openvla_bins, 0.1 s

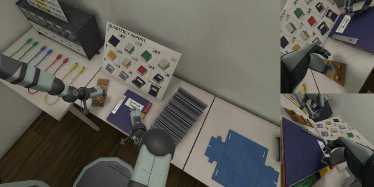R -34 110 828, -7 -4 100, -16 -99 -5, 16, tips 13 27 103, 20 55 106, 5 55 105, -8 33 56. L -214 27 845, 2 43 90, -73 62 -28, 32, tips 13 -17 105, 20 -62 105, 5 -62 106, -9 -33 56. Base. Camera 841, -2 -42 -91

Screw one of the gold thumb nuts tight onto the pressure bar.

128 128 128 128 128 128 145 128 128 128 128 128 128 128 128 128 128 128 128 126 128 129 128 128 128 102 128 128 128 128 128 128 128 128 128 128 128 128 128 128 128
